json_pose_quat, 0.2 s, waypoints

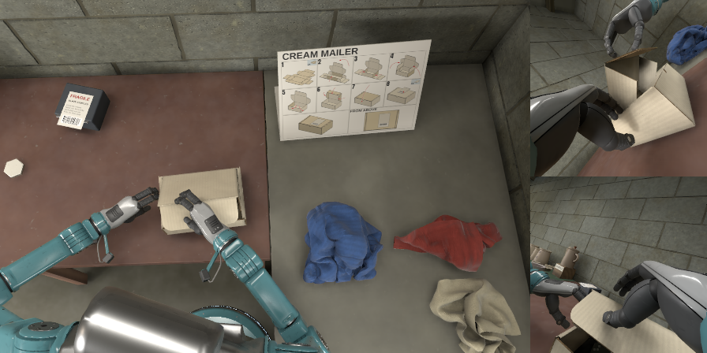R 421 51 186, 35 67 -66, 69 29 66, 42, tips 14 17 125, 21 75 125, 4 75 125. L 466 168 69, 48 -49 -73, -46 56 -69, 43, tips 15 -19 125, 21 -78 125, 4 -75 126. Base. Camera 123 -182 1384, 32 3 -95, 7 -100 0
{"right": {"position": [0.421, 0.051, 0.186], "rotation": [0.001, -0.429, -0.803, -0.414], "gripper": 0.042, "thumb": [0.014, 0.017, 0.125], "index": [0.021, 0.075, 0.125], "middle": [0.004, 0.075, 0.125]}, "left": {"position": [0.466, 0.168, 0.069], "rotation": [0.153, -0.323, 0.871, -0.338], "gripper": 0.043, "thumb": [0.015, -0.019, 0.125], "index": [0.021, -0.078, 0.125], "middle": [0.004, -0.075, 0.126]}, "base": [0.000, 0.000, 0.000]}

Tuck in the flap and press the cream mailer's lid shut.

{"right": {"position": [0.411, 0.083, 0.187], "rotation": [0.014, -0.408, -0.813, -0.416], "gripper": 0.043, "thumb": [0.014, 0.016, 0.125]}, "left": {"position": [0.467, 0.167, 0.065], "rotation": [0.150, -0.325, 0.873, -0.332], "gripper": 0.041, "index": [0.021, -0.075, 0.126]}}
